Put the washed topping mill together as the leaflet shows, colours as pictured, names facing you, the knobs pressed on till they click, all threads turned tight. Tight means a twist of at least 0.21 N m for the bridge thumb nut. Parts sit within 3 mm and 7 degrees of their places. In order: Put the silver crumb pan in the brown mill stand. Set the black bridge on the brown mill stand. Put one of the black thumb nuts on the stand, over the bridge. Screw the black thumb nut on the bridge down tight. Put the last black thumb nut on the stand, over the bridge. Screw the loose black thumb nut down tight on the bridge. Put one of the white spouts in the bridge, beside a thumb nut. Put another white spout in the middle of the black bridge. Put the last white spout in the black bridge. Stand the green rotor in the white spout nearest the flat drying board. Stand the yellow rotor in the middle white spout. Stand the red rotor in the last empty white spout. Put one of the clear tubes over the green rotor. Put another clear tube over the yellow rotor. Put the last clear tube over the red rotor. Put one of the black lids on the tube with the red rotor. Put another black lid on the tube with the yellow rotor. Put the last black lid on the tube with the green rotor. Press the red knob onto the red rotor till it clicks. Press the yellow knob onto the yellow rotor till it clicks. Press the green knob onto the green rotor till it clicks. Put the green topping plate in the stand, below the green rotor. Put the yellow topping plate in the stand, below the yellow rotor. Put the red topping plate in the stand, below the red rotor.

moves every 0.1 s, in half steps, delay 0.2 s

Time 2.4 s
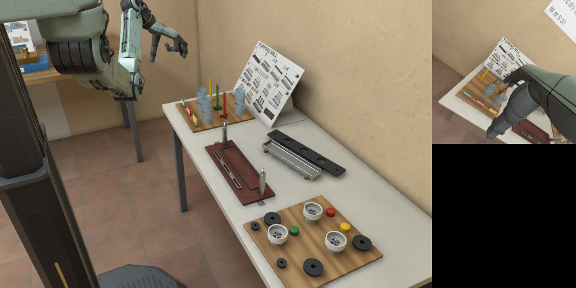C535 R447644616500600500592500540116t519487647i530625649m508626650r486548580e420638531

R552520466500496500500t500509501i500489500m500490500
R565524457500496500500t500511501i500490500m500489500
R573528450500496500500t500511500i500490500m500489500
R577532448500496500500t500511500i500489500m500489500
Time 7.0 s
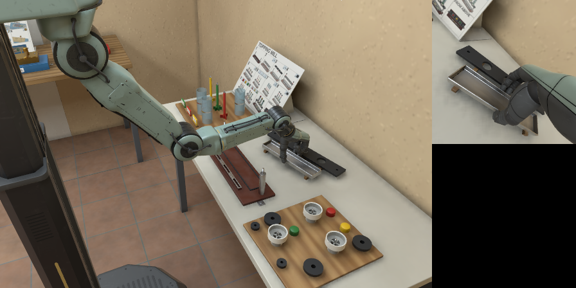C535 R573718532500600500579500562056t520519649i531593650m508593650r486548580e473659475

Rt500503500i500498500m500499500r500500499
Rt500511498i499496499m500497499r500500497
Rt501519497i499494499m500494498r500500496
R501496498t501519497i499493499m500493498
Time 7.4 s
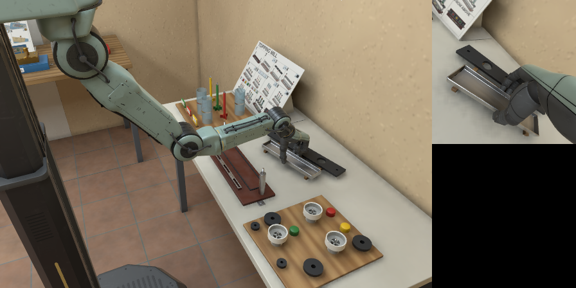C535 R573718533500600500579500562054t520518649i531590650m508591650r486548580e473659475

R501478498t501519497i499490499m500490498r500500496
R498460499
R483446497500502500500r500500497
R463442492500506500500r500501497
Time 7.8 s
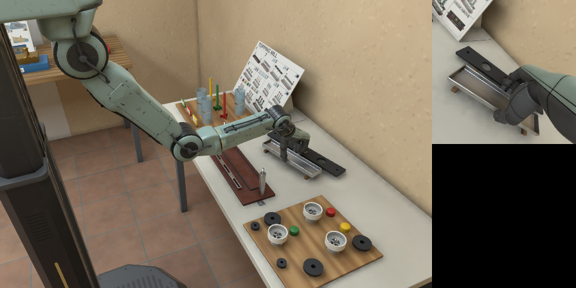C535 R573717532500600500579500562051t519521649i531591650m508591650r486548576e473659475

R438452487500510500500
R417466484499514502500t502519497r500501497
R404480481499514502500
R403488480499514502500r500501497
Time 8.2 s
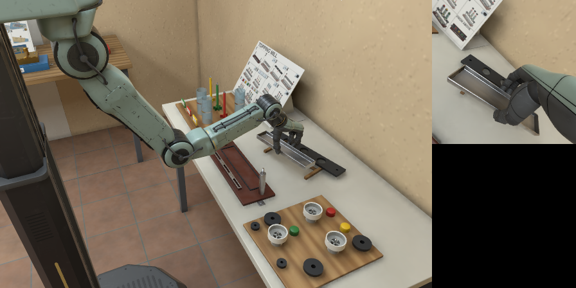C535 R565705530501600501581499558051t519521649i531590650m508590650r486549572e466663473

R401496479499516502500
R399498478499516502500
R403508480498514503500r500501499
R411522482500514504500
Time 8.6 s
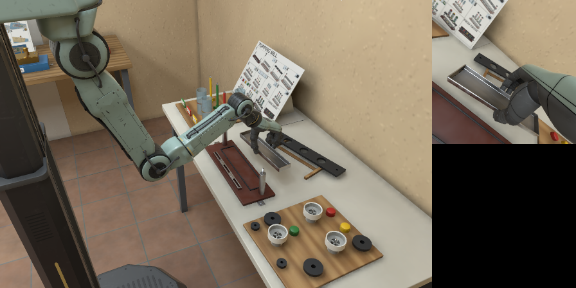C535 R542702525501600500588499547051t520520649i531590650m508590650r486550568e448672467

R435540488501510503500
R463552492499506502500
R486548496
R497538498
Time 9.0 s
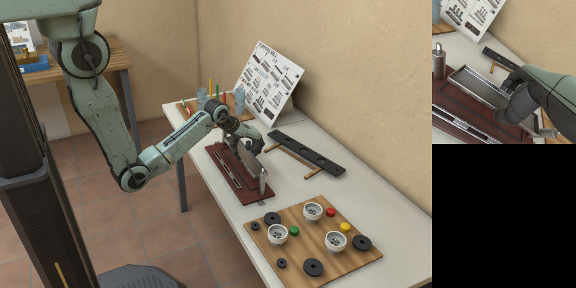C535 R525708522501600501592499539051t520520649i531590650m508590650r486551568e432676460

R500520500
hold
hold
hold
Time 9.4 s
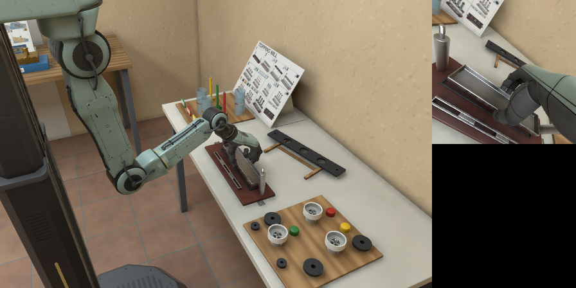C535 R524715522500600500593500538051t520520649i531590650m508590650r486551568e429676458

hold
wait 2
R497500501504500498500
R495502501511498490500
R493506500513498489500
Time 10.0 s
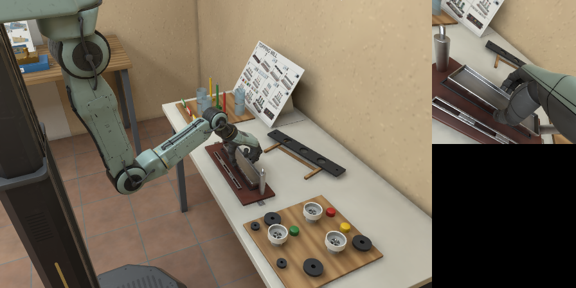C535 R524715522500600500592500538051t520520649i531590650m508590650r486551568e429676458

R493508500509500493500
R498508499
R501506498
R504502498
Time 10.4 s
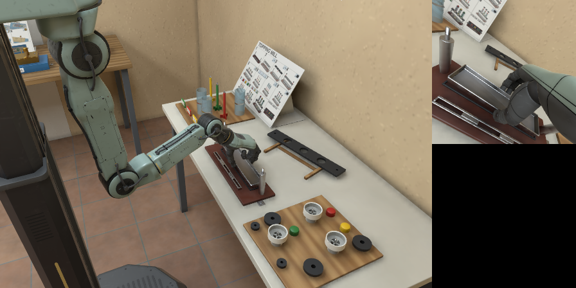C535 R523716522506600507592492538051t520520649i531590650m508590650r486551568e424677454

R501502498498500499500
R498502499497500498500
R497502498t499519496
R497502498499500502500
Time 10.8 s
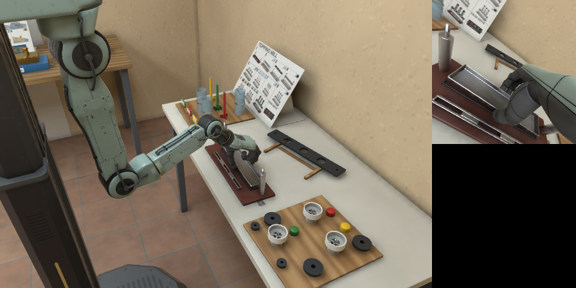C535 R523717522506600507592492538051t521520649i531590650m508590650r486551568e424677454

R500502500496500507500
R504502500494500510500
R504504500497500510500
R504504500499500506500
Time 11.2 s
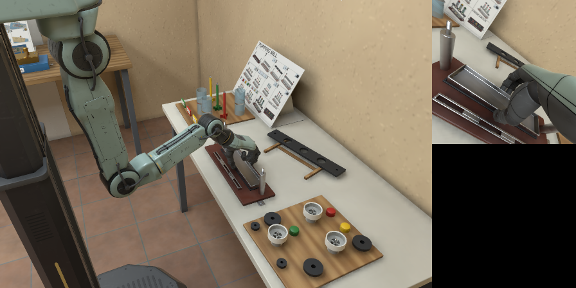C535 R523718522504600504592495539051t520521648i531590650m508590650r486551568e425677455

R503504499498500503500
hold
hold
Rt500512499i500494499m500494499
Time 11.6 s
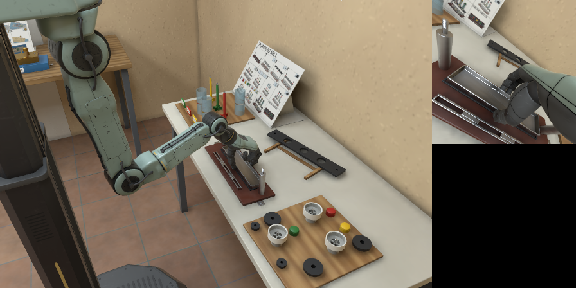C535 R523718522500600502592500539051t520520648i531590650m508590650r486551568e428677457

Rt500503500i500499500m500499500
Rt500499500i500501500m500501500
R498500499
Ri500501500m500501500
R500500500t500499500i500501500m500501500
Rt500496500i500504500m500504500
Rt499494500i500507500m500507500r500498504
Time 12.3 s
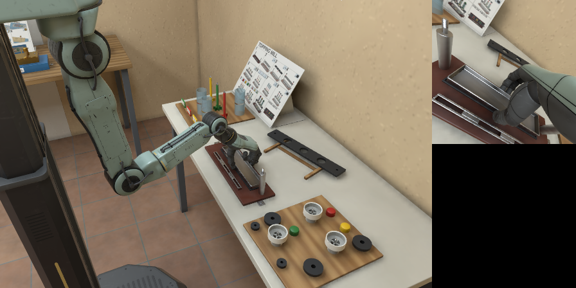C535 R523718522499600502592500539055t520518649i531592650m508592650r486551568e428677457

Rt499496500i500505500m500505500r500497507
Rt499499500r500497508
Rt500501500r500499507
Rr500500505
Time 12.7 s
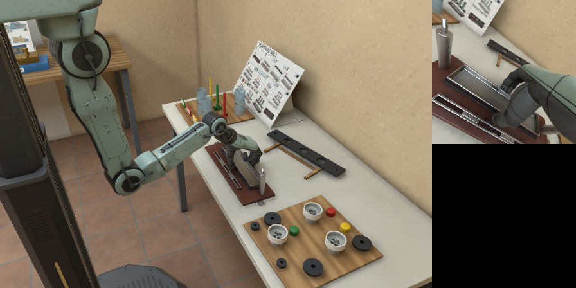C535 R523718522499600502592500539066t520513649i531598650m508598650r486549573e428677457

hold
R500498500r500500502
Re502510501
Re503524502
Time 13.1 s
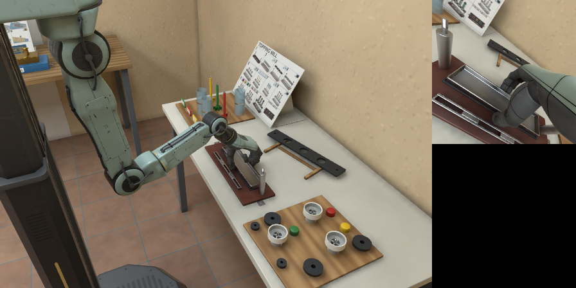C535 R523718522499600502592500539065t520514649i531598650m508598650r486548579e428677457

Re505532503
Re507532504
Re509530505
R500500500e507526504
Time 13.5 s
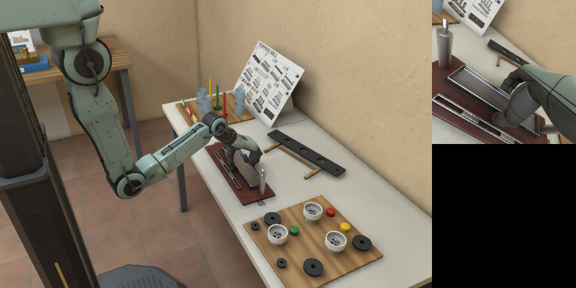C535 R523718522500600502592499539065t520514649i531598650m508598650r486548580e429681457

R500502500e505518503
hold
R500500500
hold
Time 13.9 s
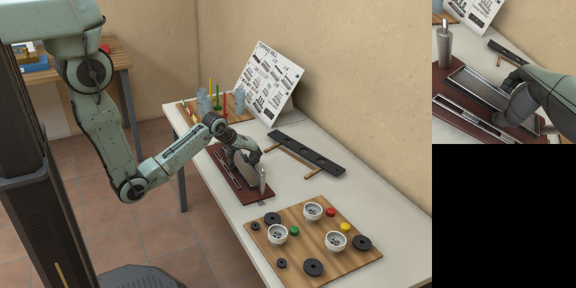C535 R523719522500600502592500539065t520514649i531598650m508598650r486548580e430686458

hold
R500480500
R506458501t500499500i500501500m500501500
R527446509500496500500
R552448519500494500500
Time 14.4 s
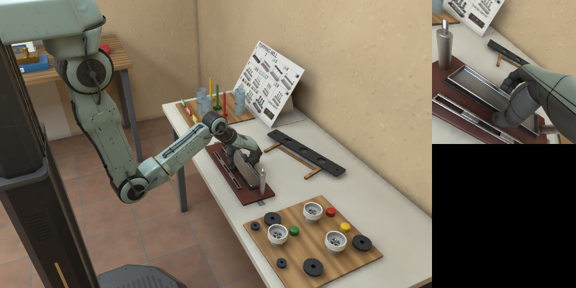C535 R523718522499600502592500539065t520514649i531598650m508598650r486548580e430686458

R576462528500492500500
R592478533498490499500
R598488534498488499500
R600494535500488500500
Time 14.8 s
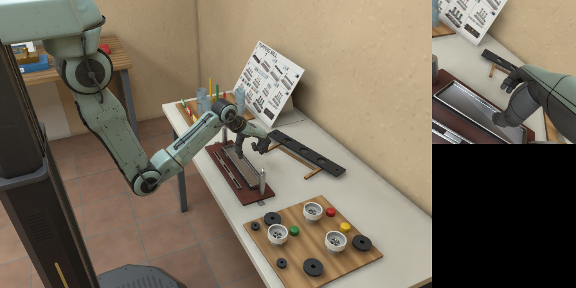C535 R534706526500600502591500542066t520514649i531599650m508599650r486548580e442684465

R600496535501488498500
R598496534499488497500
R598498534499490497500
R594498534501490498500
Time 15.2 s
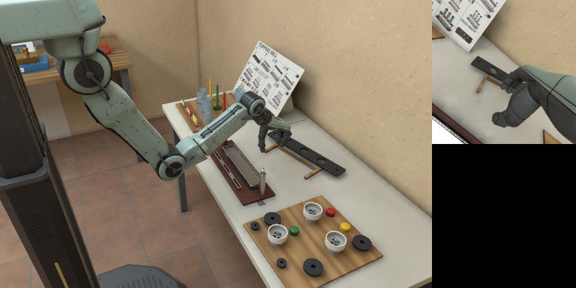C535 R555705534499600501586501551066t520514649i531599650m508599650r486548580e462675474

R587500530502490497500
R579502528502492497500
R569512524502492497500
R556528519500494496500
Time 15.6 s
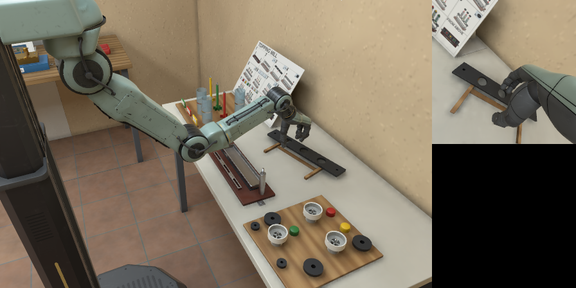C535 R576704541499600500582501558066t520514649i531599650m508599650r486548580e479662481

R539540513
R518538508501498498500
R503530502
R498518499
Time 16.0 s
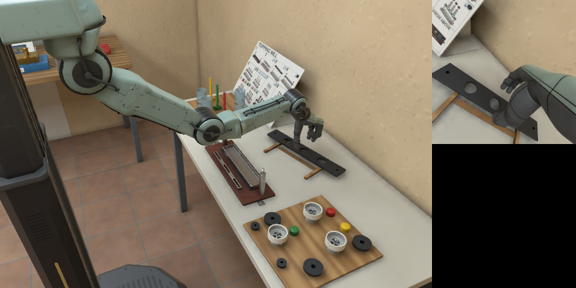C535 R588710545499600500579501561066t520514649i531599650m508599650r486548580e491650485

hold
hold
hold
hold
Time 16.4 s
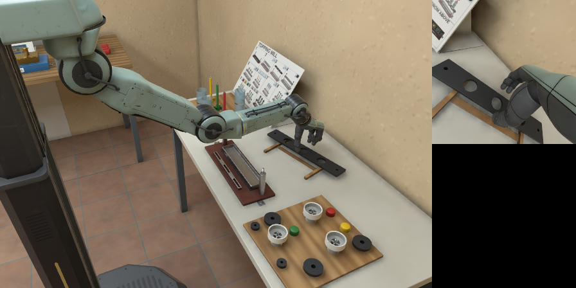C535 R589713545500600500579500562066t520514649i531599650m508599650r486548580e491649486

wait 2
R501516498
R502530497t500502500i500499500m500498500
R501532498t500505500i500495500m500495500
R503524499m500495500
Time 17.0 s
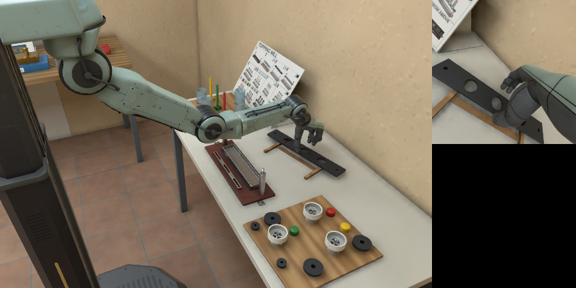C535 R589715545500600500579500562066t520514649i531599650m508599650r486548580e491649486

R500514500t500505500i500495500m500495500
Rt500504500i500494500m500494500
Rt500499500i500494500m500494500
Rt500504500i500497499m500498499
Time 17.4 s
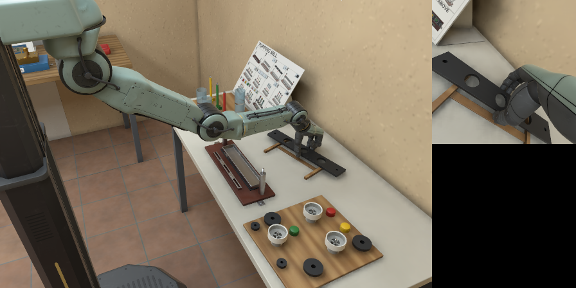C535 R589720545500600500579500562057t520518649i531594650m508594650r486548580e492648486

Rt501515498i499494499m500495498r500501497
Rt502526496i499491498m499492497r500500496
Rt502527495i499489498m499489497
Rt502527495i499486498m499487497r500500497
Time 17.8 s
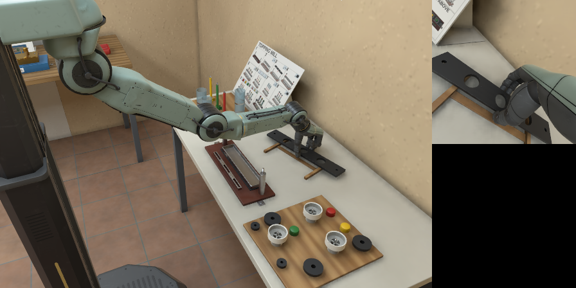C535 R589720545500600500579500562055t519518649i531591650m508591650r486548579e492648486

R500496500r500500497
R500478500r500500497
R500458500r500501497
R490440497501502498500r500501497
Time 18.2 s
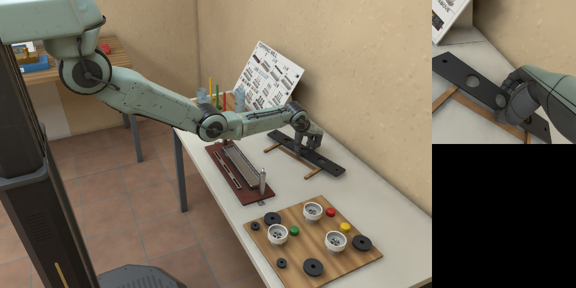C535 R589720545500600500579500562053t519520649i531591650m508591650r486549574e492648486

R477430491500504500500
R461438487499504502500r500501497
R449448484499506502500
R439456481499506502500
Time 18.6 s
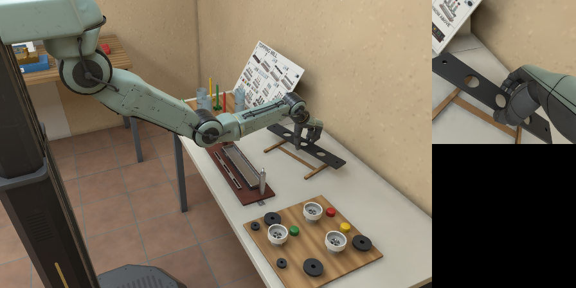C535 R587709544501600500580499561053t519519649i531591650m508591650r486549571e488654484

R433458477499508502500r500501498
R425462474499508502500
R417464472499508502500
R411464471499510502500
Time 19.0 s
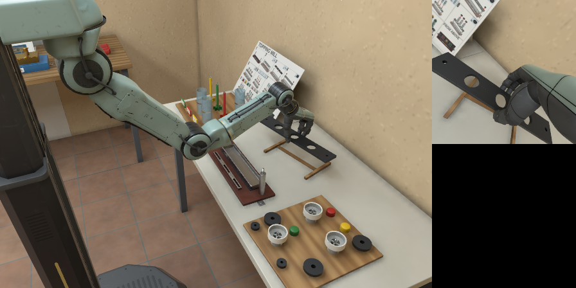C535 R575698540501600500583499556053t519519649i531591650m508591650r486551568e478664481

R407464469498512503500
R405464468500510504500
R405466468498510503500
R407466469498510503500
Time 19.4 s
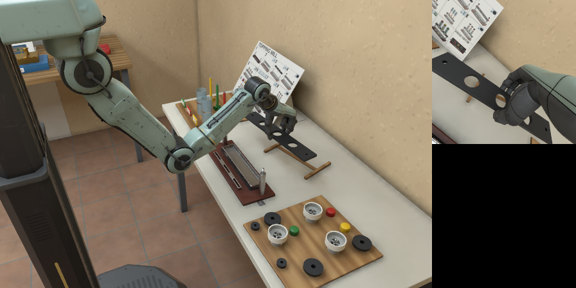C535 R555690533502600501587498550053t519519649i531591650m508591650r486551567e464673476

R406470470498510503500
R409476470498510503500
R426498475499508502500
R450526482499506502500
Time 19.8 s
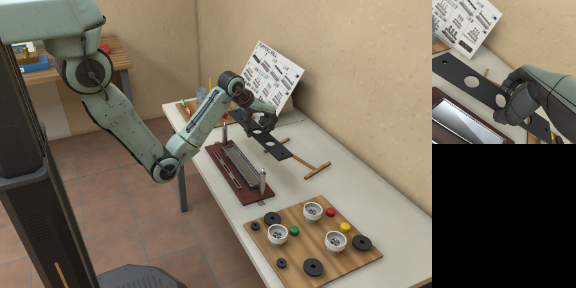C535 R535683526501600501590498543053t519519649i531591650m508591650r486551567e452679472

R473538491
R492536498
R500522500
hold
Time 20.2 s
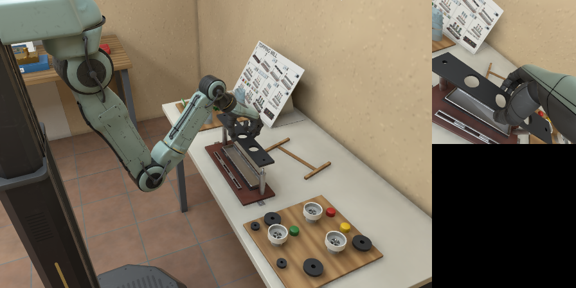C535 R523686522501600500592499538053t519519649i531591650m508591650r486551567e442683467

hold
hold
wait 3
R500500500502500501500
R501502498
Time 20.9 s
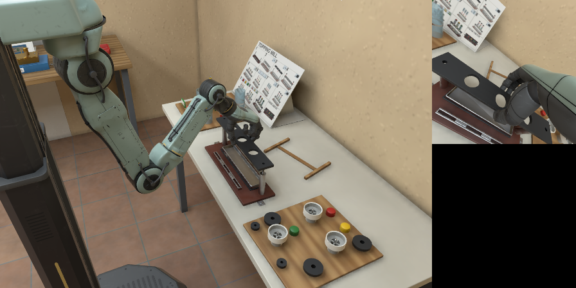C535 R523689522501600500592500539053t519519649i531591650m508591650r486551567e441684466

R501506498503500502500
R501508498
R501508498
R500508500
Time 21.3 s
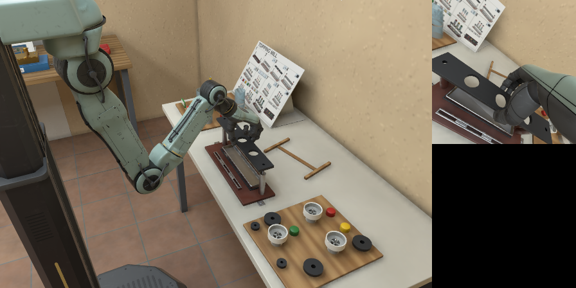C535 R523690522500600502592500539053t519519649i531591650m508591650r486551567e441684466

R500510500
R500510500
R500508500
R500508500
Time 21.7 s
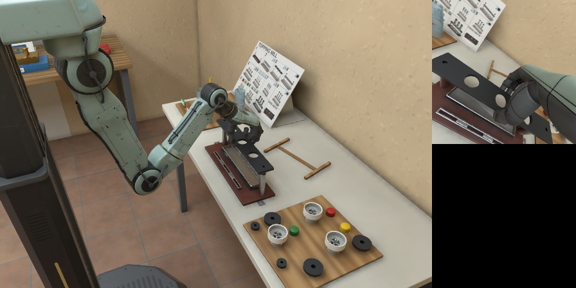C535 R523692522499600502592500539053t519519649i531591650m508591650r486551567e440684465

R500508500
R500508500
R500508500
R500510500
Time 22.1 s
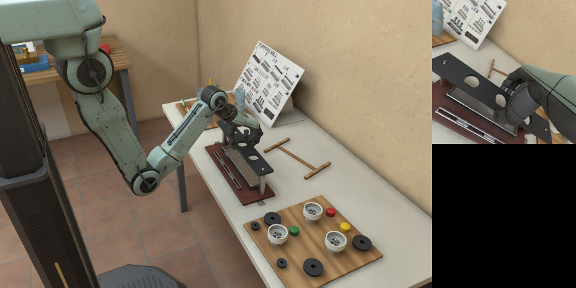C535 R523695522499600502592500539053t519519649i531591650m508591650r486551567e439685464

R498510499
R498508499
R500506500
hold
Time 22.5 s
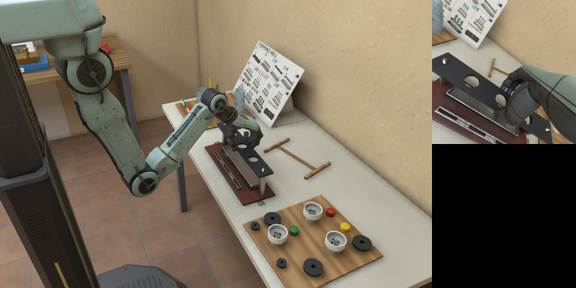C535 R523697522499600502592500539053t519519649i531591650m508591650r486551567e438685463

R500504500
R500500500
hold
hold
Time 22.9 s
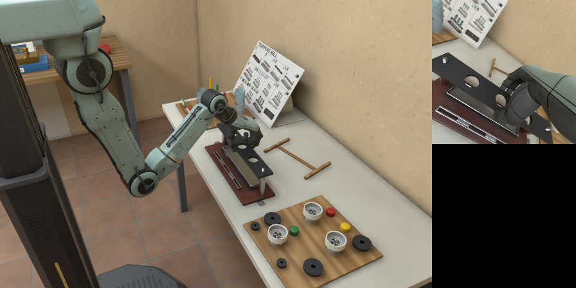C535 R523697522499600502592500539052t519519649i531591650m508591650r486551567e437685463

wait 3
Rt501514498i499493499m500494499
Rt500500501i500499500m500499500
Rt500499500i500501500m500501500
hold
Rt500500499i500501500m500501500
Ri500501500m500501500
Rt500497500i500504500m500504500
Rt500496500
Rt500497500
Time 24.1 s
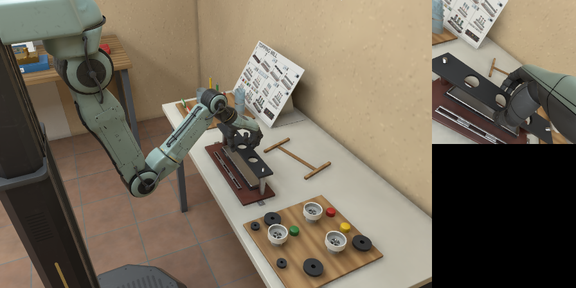C535 R523697522499600502592500539057t519517648i531593650m508593650r486551567e437685463

Rt500501500r500498505
Rr500499506
Rr500499506
Rr500499507
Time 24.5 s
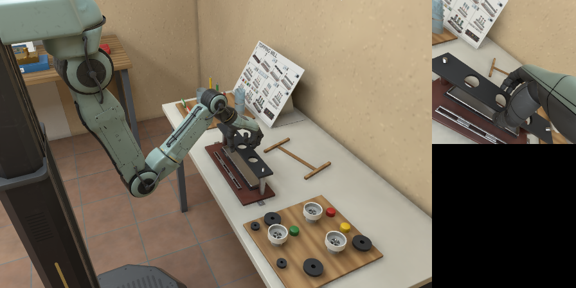C535 R523697522499600502592500539063t519514648i531596650m508596650r486550570e437685463

Rr500499506
Rr500499505
R500496500
R500486500e500486500
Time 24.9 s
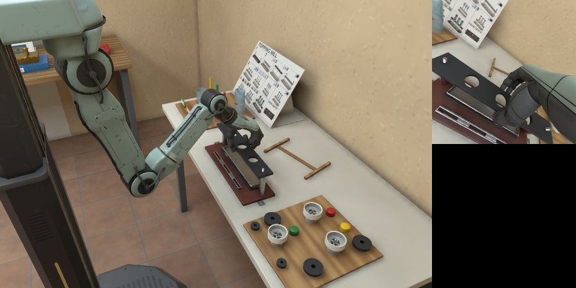C535 R523697522499600502592500539062t519516649i531596650m508596650r486549578e437685463

R500472500e498470499
R500458500e500460500
R500450500e505458503
R500450500e505458503
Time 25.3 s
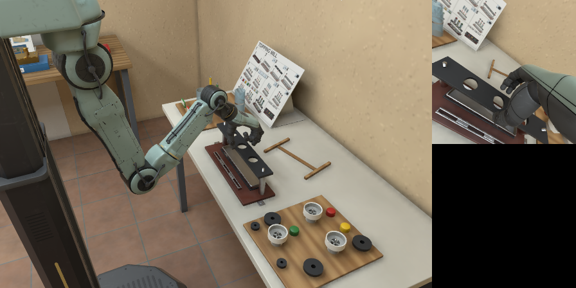C535 R523693522499600502592500539062t519516649i531596650m508596650r486548579e437682463

R500458500e502458501
R500462500e498460499
R500462500e498460499
R500460500e500460500
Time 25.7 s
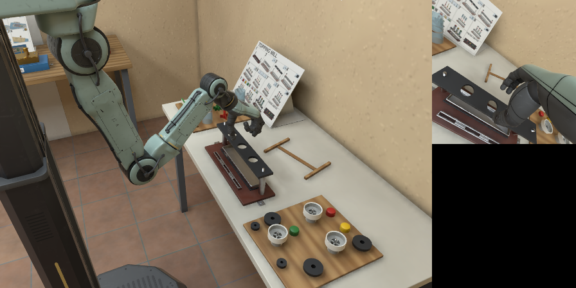C535 R523682522499600502592500539062t519516649i531596650m508596650r486548579e438673464

R500460500e500460500
R500458500e500460500
R500462500e498460499
R500470500e495460497
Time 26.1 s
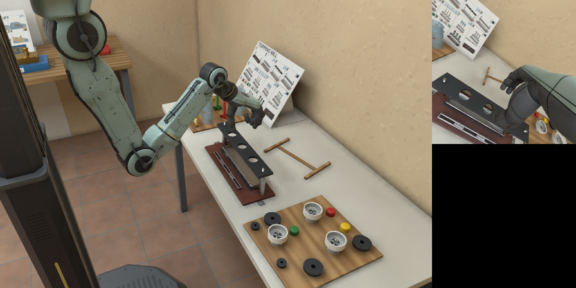C535 R523673522499600502592500539062t519516649i531596650m508596650r486548579e438664464

R500484500e493472496
hold
hold
hold
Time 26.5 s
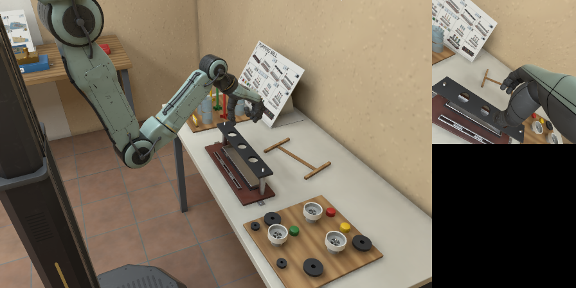C535 R523668522499600502592500539062t519516649i531596650m508596650r486548579e437656463

hold
R500498496i500499500m500499500
R503504479500504500500t500504500i500496500m500496500
R508510458500508500500t500507500i500492500m500492500
